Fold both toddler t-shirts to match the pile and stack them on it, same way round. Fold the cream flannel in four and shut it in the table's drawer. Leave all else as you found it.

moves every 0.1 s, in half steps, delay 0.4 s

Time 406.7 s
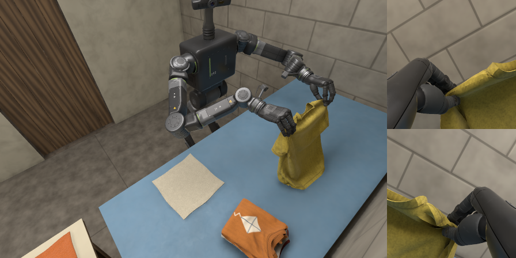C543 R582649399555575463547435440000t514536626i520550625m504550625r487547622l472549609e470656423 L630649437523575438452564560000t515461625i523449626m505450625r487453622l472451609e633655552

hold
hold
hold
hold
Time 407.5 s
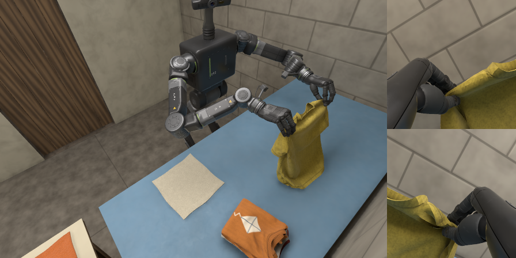C543 R582650399555575463547436440000t514536626i520550625m504550625r487547622l472549609e470656423 L630649436523575438452564560000t515461625i523449626m505450625r487453622l472451609e633655552

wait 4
R494500506 L494502508
R490504510 L490504512
R486506514e488500500 L489506516
R485508516502500500500 L489508516502500500500
R485508518 L487510518
R485510520 L485512520
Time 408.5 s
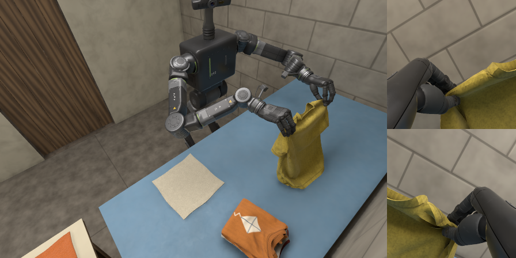C543 R582650400555575463547436440000t514536626i520550625m504550625r487547622l472549609e469657423 L629650437523575438452564560000t515461625i523449626m505450625r487453622l472451609e633655553

R483512521500500502500 L485512522
R481514521 L483512523
R481514523 L481514523e503502518
R481514523502500500500 L481516525502502502500e503500520
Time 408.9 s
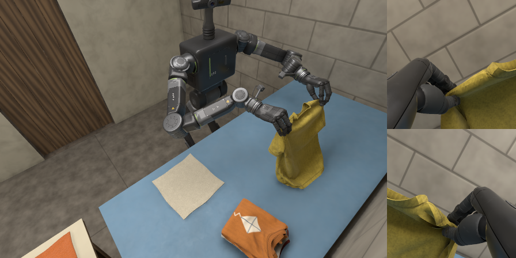C543 R579652403555575464547436439000t514536626i520550625m504550625r487547622l472549609e466657423 L627652440523575438452564560000t515461625i523449626m505450625r487453622l472451609e633656555

R481516525 L481518525
R479518525 L481518527
R477520527500500502500 L479518527
R477520527502500502500 L479518529
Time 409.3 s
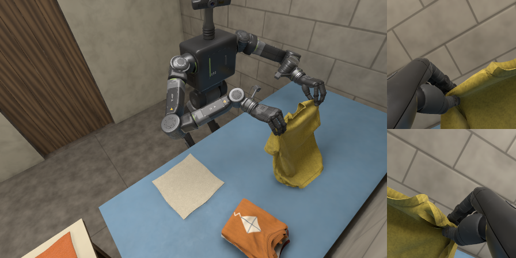C543 R576655407555576464548436439000t514536626i520550625m504550625r487547622l472549609e463659424 L623655444523575438452564561000t515461625i523449626m505450625r487453622l472451609e633657559

R477520527 L479522529502500502500
R477522529e480506507 L479524529
R477524529500500502500 L479524529
R477524529 L477524529
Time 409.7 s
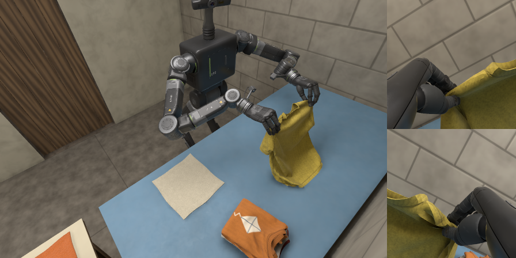C543 R572659412554576464548437439000t514536626i520550625m504550625r487547622l472549609e459662426 L620659449522576439452563561000t515461625i523449626m505450625r487453622l472451609e632660563

R477526529502500502500 L477526529502500500500
R477528529 L477526529502500502500
R477528529502500502500 L477528529502500502500
R479530529502500502500 L477530529502500502500e497508520
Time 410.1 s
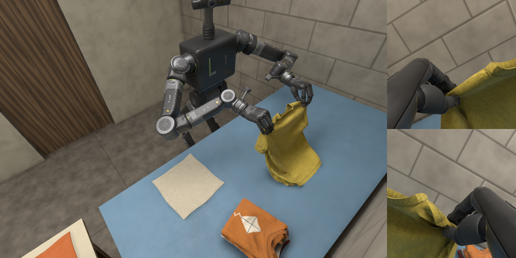C543 R568664417554577465548438438000t514536626i520550625m504550625r487547622l472549609e456664427 L616664455521577439452562562000t515461625i523449626m505450625r487453622l472451609e631662567

R479532529502500502500 L477532529
R477534529502500502500 L479532529502500502500
R477532529502500502500 L477532529
R477532527e480508513 L479534529502500502500
